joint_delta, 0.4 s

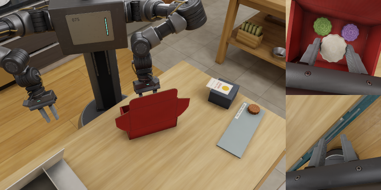R joints 112 41 -115 124 -57 -10 -11, 516 -213 110, 33 21 -92, 5 -98 -21, 30. L joints 114 29 -117 126 -71 -15 12, 516 225 112, 39 6 -92, 15 -99 0, 52. Torso joints 658. Base. Camera 1230 106 938, -68 9 -73, 16 99 -3

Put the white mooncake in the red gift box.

R501499500500500500501500 L505398502486503518592497 B500500500
